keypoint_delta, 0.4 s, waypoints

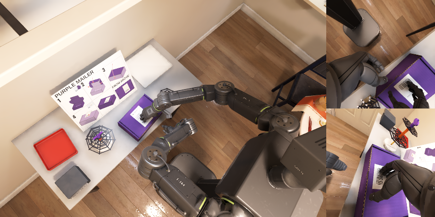R 93 1097 343, 18 98 8, -90 20 -39, 64, tips 12 2 104, 18 78 106, 3 78 105, -11 77 103, -23 77 91. L 168 1062 274, -67 56 49, -37 -82 43, 18, tips 12 -24 104, 17 -55 105, 4 -55 105, -10 -55 102, -24 -57 91. Base. Camera 1194, 14 93 34, 99 -15 0

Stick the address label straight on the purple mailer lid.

R523504530499500498508500501t500500500i499497500m500498501r500500500l500501500 L500500501503504498499497502t500500500i500500500m500500500r500501500l500500500 B500500500
